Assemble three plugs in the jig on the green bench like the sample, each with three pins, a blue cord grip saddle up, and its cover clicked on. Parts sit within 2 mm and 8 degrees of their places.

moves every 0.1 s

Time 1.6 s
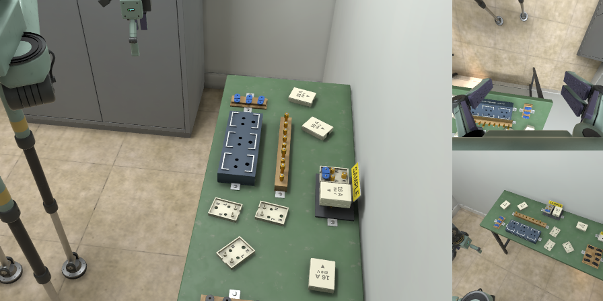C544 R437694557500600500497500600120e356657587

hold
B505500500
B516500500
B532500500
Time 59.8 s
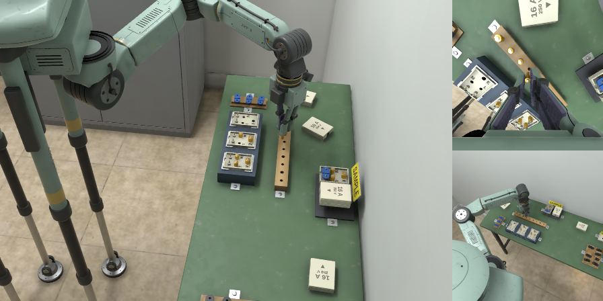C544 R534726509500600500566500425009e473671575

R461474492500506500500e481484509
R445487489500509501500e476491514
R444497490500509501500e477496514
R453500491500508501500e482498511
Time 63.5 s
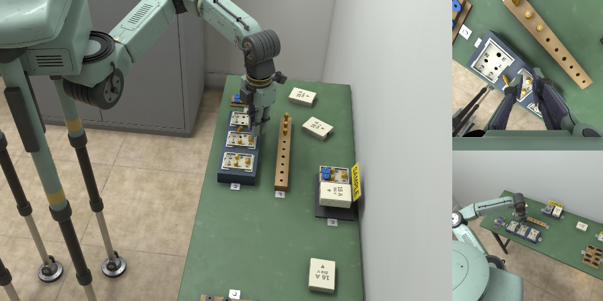C544 R520728510499600500559500419018e463669581

R554501523500491499500e516502490
R547504520500492499500e516507491
R531512513500495499500e512509494
R518520507e508511497
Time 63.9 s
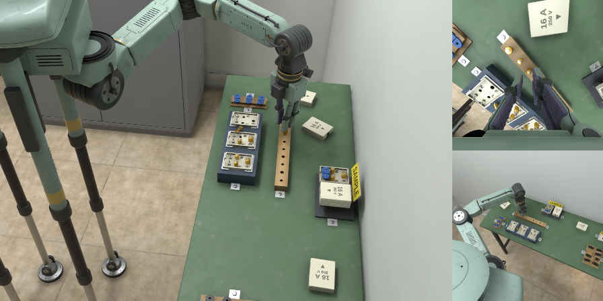C544 R537731517499600500567500425018e470672578

R507518503501499499500e503508500
R502511501501499499489e501503500
R500505500500500499500
hold
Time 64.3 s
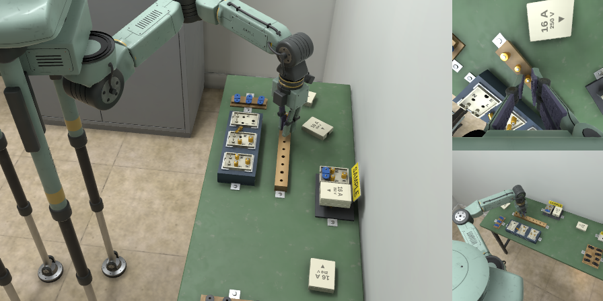C544 R538736517500600500567500426011e471674577

hold
hold
hold
hold
hold
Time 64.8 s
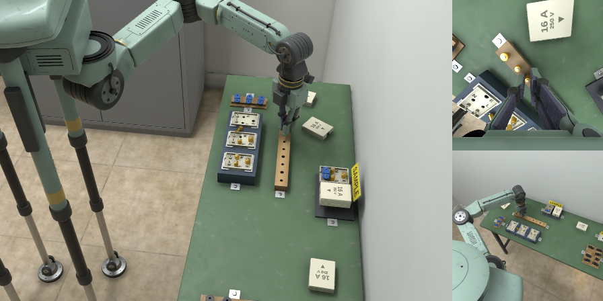C544 R538736517500600500567500426009e471674578

R500492500
R498482500
R491471504500501500500
R481465509500503500500e482483508
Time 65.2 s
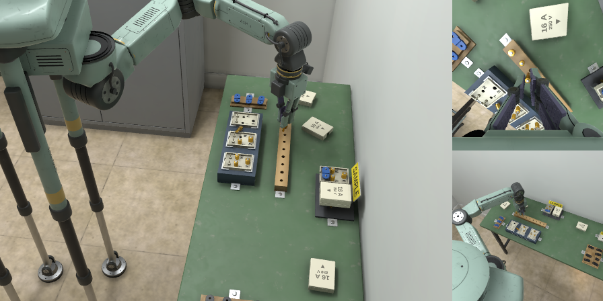C544 R536727519501600500566500425010e469671578

R464473518500507501500e466486518
R450488524500509501500e453496526
R448497525500509501500e450503526
R455500522500508501500e456505520
